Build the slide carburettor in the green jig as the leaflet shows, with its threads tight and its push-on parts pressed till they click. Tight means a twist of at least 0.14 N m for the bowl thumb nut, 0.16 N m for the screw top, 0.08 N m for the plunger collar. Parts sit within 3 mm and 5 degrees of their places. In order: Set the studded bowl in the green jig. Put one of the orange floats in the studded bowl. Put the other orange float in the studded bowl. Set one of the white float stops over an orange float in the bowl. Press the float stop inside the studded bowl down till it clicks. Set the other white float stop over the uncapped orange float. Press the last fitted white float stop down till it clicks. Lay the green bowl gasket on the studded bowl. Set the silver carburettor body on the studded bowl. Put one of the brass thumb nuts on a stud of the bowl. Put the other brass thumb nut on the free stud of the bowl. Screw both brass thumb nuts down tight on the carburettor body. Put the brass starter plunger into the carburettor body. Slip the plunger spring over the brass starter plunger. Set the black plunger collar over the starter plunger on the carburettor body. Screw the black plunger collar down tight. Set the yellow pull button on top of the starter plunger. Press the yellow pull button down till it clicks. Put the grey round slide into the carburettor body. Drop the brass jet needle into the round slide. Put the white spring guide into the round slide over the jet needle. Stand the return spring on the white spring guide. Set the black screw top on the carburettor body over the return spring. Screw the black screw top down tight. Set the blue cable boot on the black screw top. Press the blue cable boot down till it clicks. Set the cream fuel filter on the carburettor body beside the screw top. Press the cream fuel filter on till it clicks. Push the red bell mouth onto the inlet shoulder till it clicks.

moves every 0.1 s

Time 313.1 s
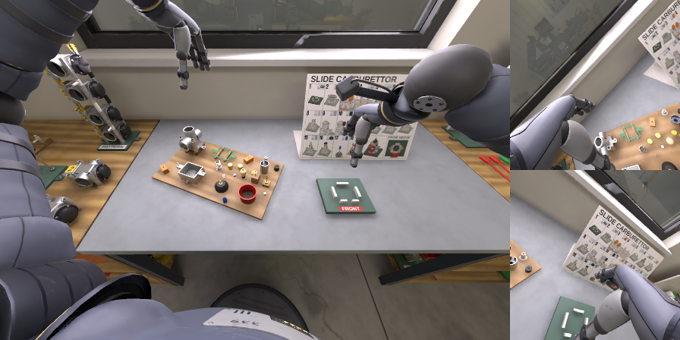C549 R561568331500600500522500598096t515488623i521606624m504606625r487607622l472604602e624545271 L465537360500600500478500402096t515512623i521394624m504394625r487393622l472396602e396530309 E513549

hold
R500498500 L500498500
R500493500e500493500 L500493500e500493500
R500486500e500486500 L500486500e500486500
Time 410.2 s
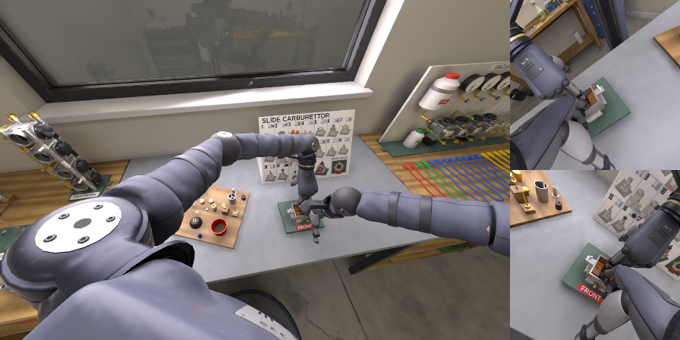C548 R549644314496594466483533593072t515488623i515606624m506544574r490540566l479540559e610551262 L543647346490599510487488598071t515512623i515395624m506457573r491460566l479461559e479576339 E532548

hold
Lm500498502
R500500500
L500501498501500501500
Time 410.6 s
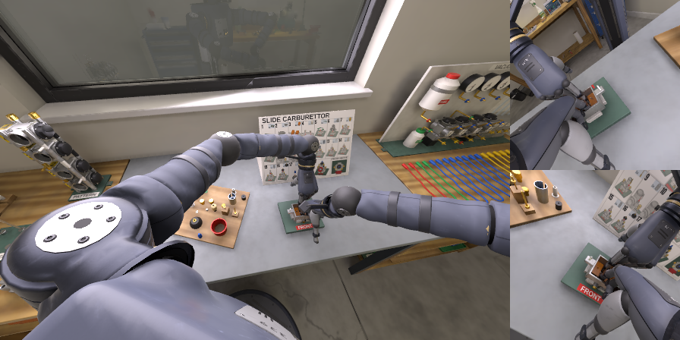C548 R549644314496594466483532593072t515488623i515605624m506544574r490540566l479540559e610551262 L543647346490599510487488598071t515512623i515395624m506457573r491460566l479461559e479576339 E532548

hold
Li500498499m500498503
hold
R500499500 L501500498i500497499
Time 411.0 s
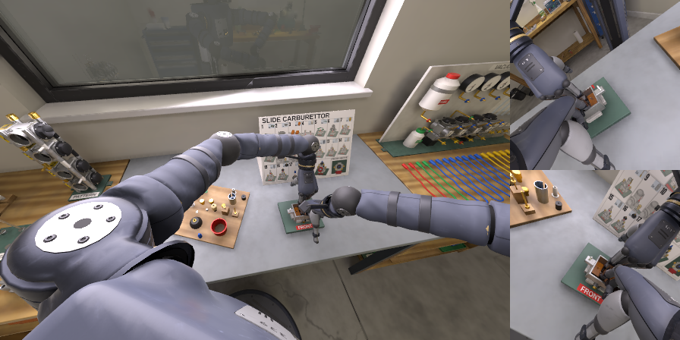C548 R549644314496594466483532593072t515488623i515605624m506544574r490540566l479540559e610551262 L543647346489599510486488598071t515512623i515396624m506457574r491460566l479461559e479576339 E532548

R500497500 L501499498
R500496500 L501498498
R500496500i500502499 L500497499
R500497500 L500497500500500500500i500497499m500500499
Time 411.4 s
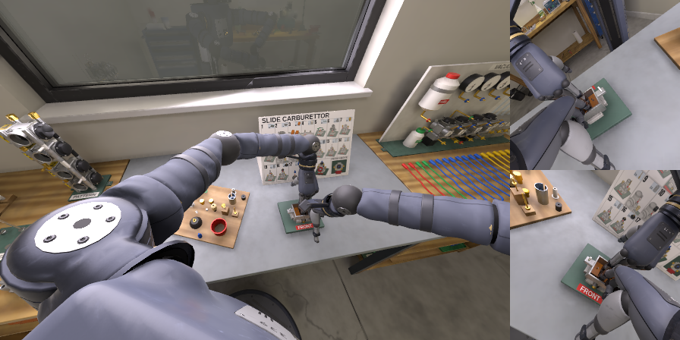C548 R548643314496594466483533593071t515488623i515604624m506544574r490540566l479540559e610550262 L543646346489599511487488598073t515512623i515394624m506455576r491460566l479461559e479576339 E532548

R500497500i500503499 L500496501m500501498
R500497500i500503499e499495501 L500496500e500499501
R500497500 L500496500m500501499e498499501
R499497500 L500497499e499498501
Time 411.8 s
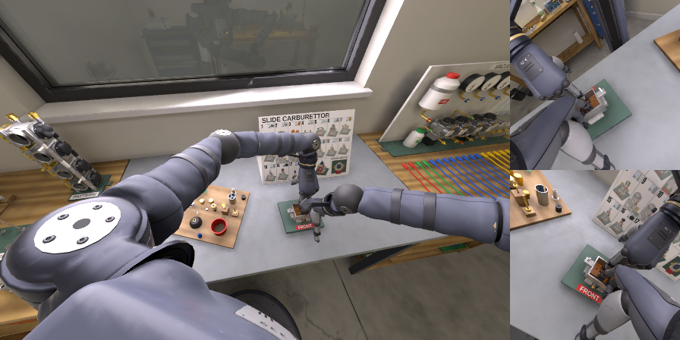C548 R548642314496594466483533593071t515488623i515605624m506544574r490540566l479540559e609549262 L543644346489599511487488598072t515512623i515394624m506456574r491460566l479461559e478575340 E532548

R500496500i500502499 L500497500
R500496500 L500497500i500501500
R500497500i500499501 L500497500
R500497500 L500497500
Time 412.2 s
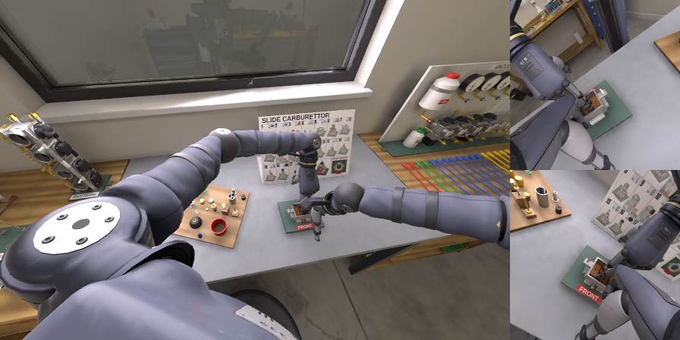C548 R548640314496594466483533593072t515488623i515607623m506544574r490540566l479540559e610548262 L543643346489599511487488598072t515512623i515394623m506456574r491460566l479461559e478575340 E532548

R500497500 L500497500
R500497500 L500497500
R500497500 L500497500
hold
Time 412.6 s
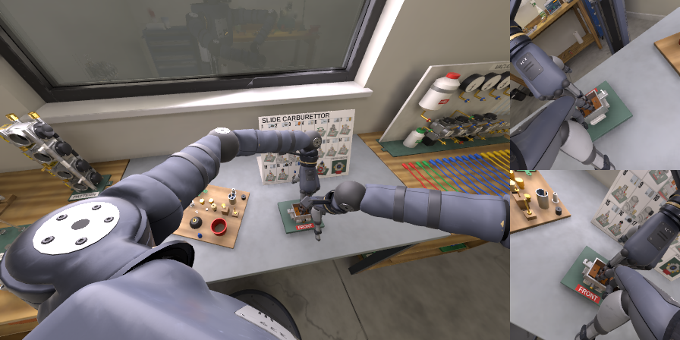C548 R549639314496594466483532593072t515488623i515606624m506544574r490540566l479540559e610547262 L543642346489599511487488598072t515512623i515394623m506456574r491460566l479461559e478574340 E532548

hold
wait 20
R500499499 L499498502
R500498498 L499497504
R500497497 L499497505
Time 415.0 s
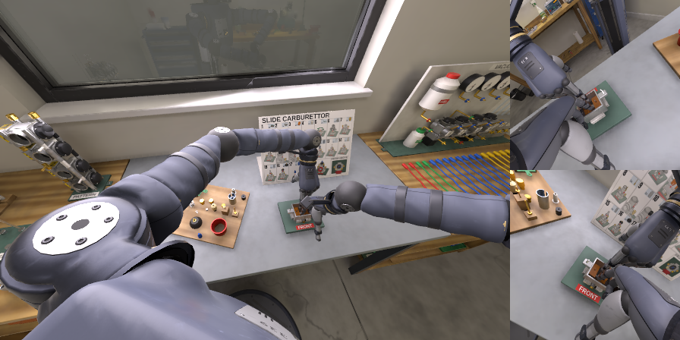C548 R549638313496594466483533593072t515488623i515606624m506544574r490540566l479540559e610547262 L543641347489599511487488598072t515512623i515394623m506456574r491460566l479461559e478574340 E532548

R500497497 L500498504
hold
hold
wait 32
R500502500 L500502500
